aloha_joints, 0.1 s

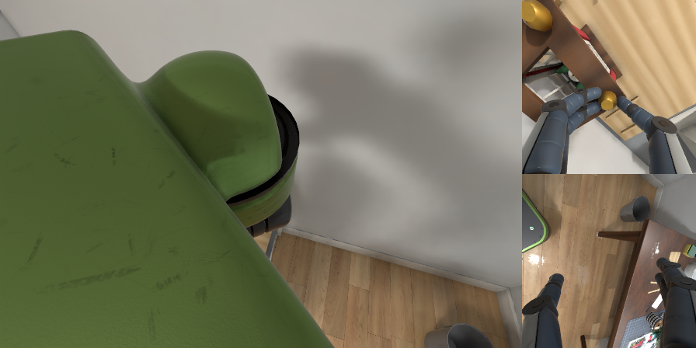R joints 21 -21 111 0 -105 -1, 339 -316 111, 40 -15 -90, 85 -31 43, 126, tips 0 -75 146, 12 74 147, -12 74 147. L joints 89 38 53 -37 -94 -85, 33 822 211, 5 1 -100, -100 -8 -5, 21, tips 0 19 146, 12 -19 147, -12 -19 146. Torso joints 842. Base. Head 68 55. Camera 59 70 998, 22 54 -82, 93 -38 0
[1.552, 0.659, 0.927, -0.646, -1.637, -1.491, 0.16, 0.000, 0.019, 0.146, 0.012, -0.019, 0.147, -0.012, -0.019, 0.146, 0.360, -0.362, 1.933, 0.000, -1.828, -0.010, 1.00, 0.000, -0.075, 0.146, 0.012, 0.074, 0.147, -0.012, 0.074, 0.147, 0.842, 0.000, 0.000, 0.000, 1.181, 0.952]

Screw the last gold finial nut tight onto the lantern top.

[1.555, 0.764, 0.736, -0.600, -1.798, -1.144, 0.15, 0.000, 0.018, 0.146, 0.012, -0.018, 0.147, -0.012, -0.018, 0.146, 0.361, -0.361, 1.932, 0.000, -1.829, -0.010, 1.00, 0.000, -0.075, 0.146, 0.012, 0.074, 0.147, -0.012, 0.074, 0.147, 0.842, 0.000, 0.000, 0.000, 1.181, 0.952]
